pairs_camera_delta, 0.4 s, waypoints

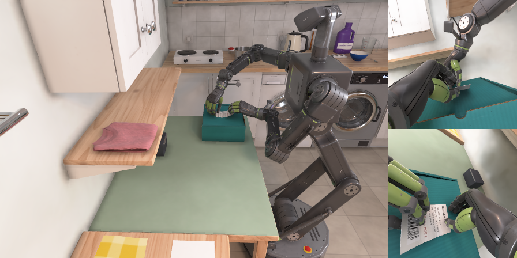R 130 -97 1514, 2 86 51, -66 40 -64, 20, tips 15 29 124, 21 64 126, 4 65 125, -13 66 122, -28 67 109. L 225 -111 1494, -68 17 71, 64 62 46, 17, tips 16 -31 125, 21 -62 125, 4 -63 125, -12 -63 121, -28 -65 109. Base. Camera 1625, -3 -86 -51

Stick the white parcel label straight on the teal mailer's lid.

R: position x=+8 y=-3 z=-1 rotation rx=-0.6 ry=+0.2 rz=+0.8 grip=+1 thumb thumb_x=+0 thumb_y=+0 thumb_z=+0 index index_x=+0 index_y=+1 index_z=+0 middle middle_x=+0 middle_y=+0 middle_z=-1 ring ring_x=+0 ring_y=-1 ring_z=+0 little little_x=+0 little_y=+0 little_z=+0 | L: position x=+0 y=+0 z=+0 grip=+1 thumb thumb_x=-1 thumb_y=+0 thumb_z=-1 index index_x=+0 index_y=-1 index_z=+0 middle middle_x=+0 middle_y=+0 middle_z=+0 ring ring_x=+0 ring_y=+0 ring_z=+0 little little_x=+0 little_y=+0 little_z=+0 | base forward=+0 left=+0 turn_left=+0.0
